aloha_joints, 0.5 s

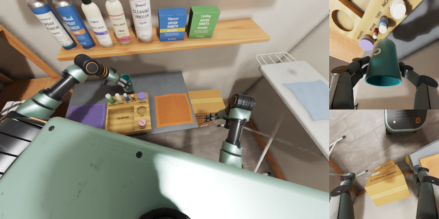R joints 6 0 109 0 -115 -90, 433 -237 92, 0 0 -100, 0 100 0, 126, tips 0 -75 146, 12 74 147, -12 74 147. L joints -4 60 114 65 -68 -98, 499 376 202, 44 -24 -87, 47 88 0, 59, tips 0 38 145, 12 -37 147, -12 -37 147. Torso joints 706. Base. Camera 114 18 728, 44 12 -89, 26 -97 0
[-0.063, 1.055, 1.984, 1.138, -1.189, -1.710, 0.46, 0.000, 0.038, 0.145, 0.012, -0.037, 0.147, -0.012, -0.037, 0.147, 0.103, -0.001, 1.908, -0.002, -2.010, -1.571, 1.00, 0.000, -0.075, 0.146, 0.012, 0.074, 0.147, -0.012, 0.074, 0.147, 0.706, 0.000, 0.000, 0.000]

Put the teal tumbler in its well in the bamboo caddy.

[-0.078, 0.868, 2.017, 1.269, -1.416, -2.381, 0.35, 0.000, 0.027, 0.144, 0.012, -0.029, 0.146, -0.012, -0.029, 0.146, 0.103, 0.000, 1.907, -0.001, -2.010, -1.571, 1.00, 0.000, -0.075, 0.146, 0.012, 0.074, 0.147, -0.012, 0.074, 0.147, 0.706, 0.000, 0.000, 0.000]
